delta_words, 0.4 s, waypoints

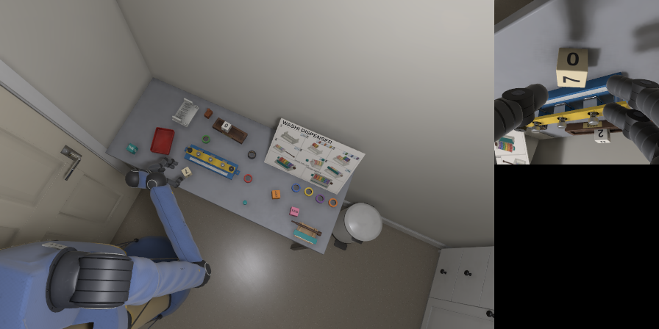R -308 1503 416, 51 79 34, -55 -1 84, 56, tips 0 -40 176, 15 39 178, -15 39 178. Base. Camera 1593, 3 96 29, 100 -3 0

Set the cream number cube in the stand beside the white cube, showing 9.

R right 19 down 42 away 6 tipaway 0 open 1t500501500i500499500m500499500 B500500500
